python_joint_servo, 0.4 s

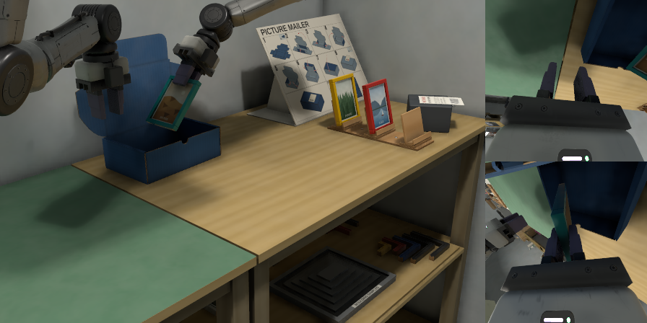R joints 26 52 -71 104 86 -40 24, 337 -166 183, -6 68 -73, 6 -73 -68, 14. L joints 7 22 -55 114 19 -100 64, 279 74 179, 0 0 -100, 9 -100 0, 32. Torso joints 670. Base. Camera -703 603 488, 68 -63 -37, -68 -73 -2
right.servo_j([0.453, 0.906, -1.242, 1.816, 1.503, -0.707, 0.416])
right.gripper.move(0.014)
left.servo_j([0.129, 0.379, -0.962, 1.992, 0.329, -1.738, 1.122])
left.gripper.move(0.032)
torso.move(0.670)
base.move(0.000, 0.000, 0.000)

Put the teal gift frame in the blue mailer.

right.servo_j([0.454, 0.874, -1.251, 1.813, 1.460, -0.705, 0.459])
right.gripper.move(0.000)
